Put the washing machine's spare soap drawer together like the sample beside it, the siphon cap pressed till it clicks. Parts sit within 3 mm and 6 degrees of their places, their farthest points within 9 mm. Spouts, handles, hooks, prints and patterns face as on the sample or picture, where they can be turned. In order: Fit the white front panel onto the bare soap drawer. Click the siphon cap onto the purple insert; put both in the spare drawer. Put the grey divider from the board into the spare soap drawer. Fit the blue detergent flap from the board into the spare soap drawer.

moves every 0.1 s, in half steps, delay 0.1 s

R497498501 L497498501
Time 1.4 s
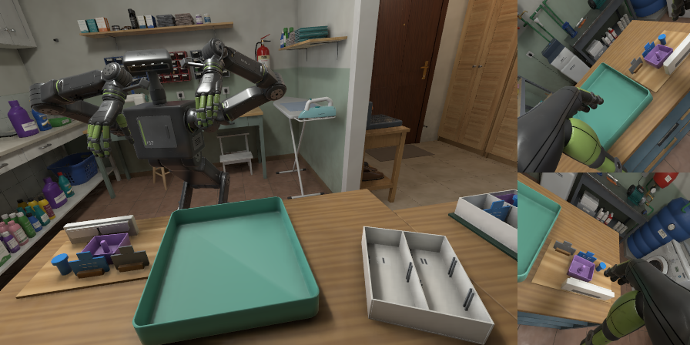C524 R387550426500600500483500402096t515488623i521606624m504606625r487607622l472604602e316514463 L456537444501600500516500599096t515512623i521394624m504394625r487393622l472396602e512523512

hold
Ri501500500r500489501l500498501
Ri502500500m501500500r500458494l502476507
Ri502500500m502500500r502437467l506446496
Rm502500500r503450448l507439468
Rl505462455
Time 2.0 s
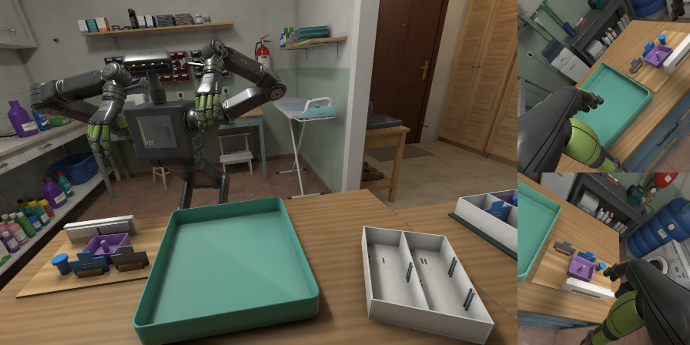C524 R387550426500600500483500402096t515488623i523605624m505606625r488562613l474576609e316514463 L456537444500600500516500599096t515512623i521394624m504394625r487393622l472396602e512523512

Rl501489465
Rl500500486
Rt500501500i500499500m500499500r500501495l500501494
R496506494500498500500t500512501i500485501m500488500
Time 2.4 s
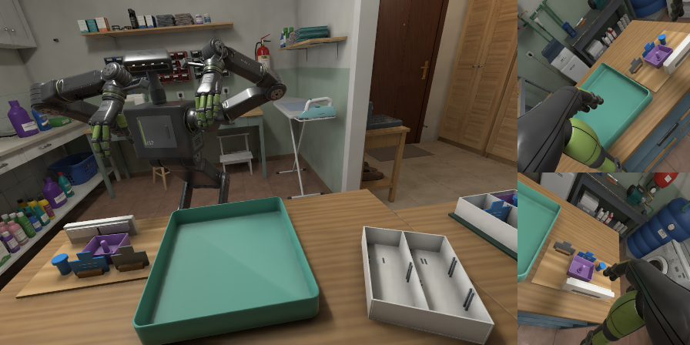C524 R387550426500600500483500402096t515488623i523606624m506606625r490539571l478538563e316514463 L456537444500600500516500599096t515512623i521394624m504394625r487393622l472396602e512523512

R492516484500494500500
R483534467500490500500t500514501i501487500m500488500
R477554451500486500500t500506500i501496500m500490500
R472564441498484499500t500506500i500496500m500495500
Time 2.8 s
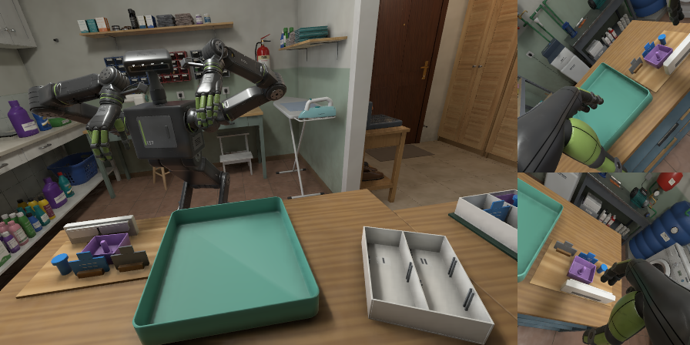C524 R386555422500600500487500401077t515500624i523590625m506594625r490540566l478539560e313517462 L456537444500600500516500599096t515512623i521394624m504394625r487393622l472396602e512523512

R472570437498482499500t500501500i500499500m501500500
R473574439498482499500t500509500i500495500m500498500r500500499l500501499
R475576444500484500500t500502500i500499500m500499500
R478578450500484500500t500509500i500496500m500495499r500500498
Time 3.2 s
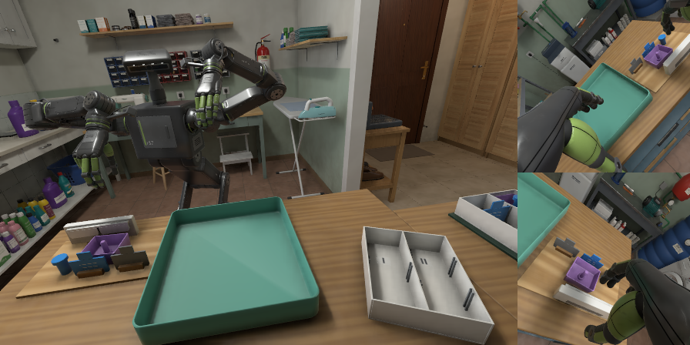C524 R380570408500600500500500400067t515506624i524587625m507589625r490540566l478539560e307528459 L456537443500600500516500599096t515512623i521394624m504394625r487393622l472396602e512523512

R480578455498486499500t500498500i500502500m500499500r500500501l501500500
R485566468498490499500r500500501
R491548485i500502500
R495526496
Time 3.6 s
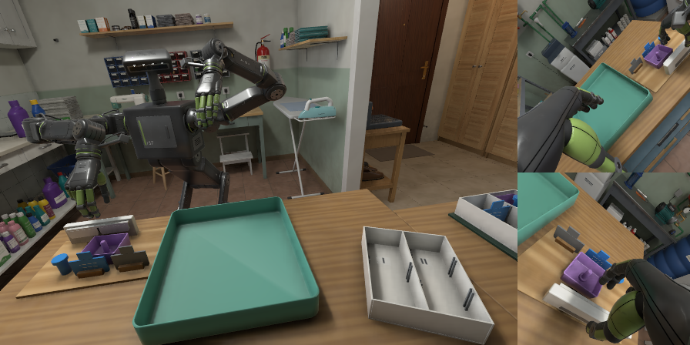C524 R376587398500600500511500401062t515509625i524586625m506587625r490540566l479539559e304539457 L456537443500600500516500599096t515512623i521394624m504394625r487393622l472396602e512524512

R497510501
hold
hold
hold
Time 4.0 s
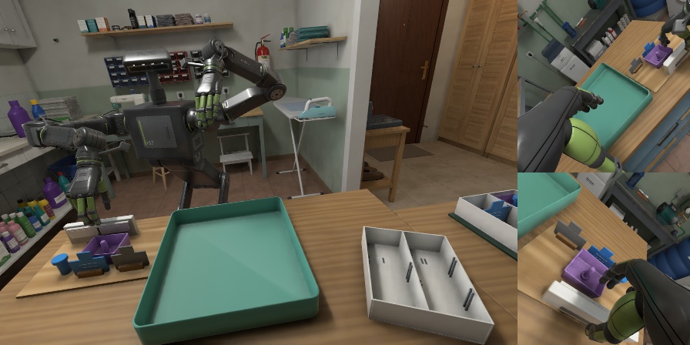C524 R376591397500600500511500401064t515507624i524586625m506587625r490540566l479539559e304541457 L456537443500600500516500599096t515512623i521394624m504394625r487393622l472396602e512524512

hold
R499496502
R498494504
R497494503
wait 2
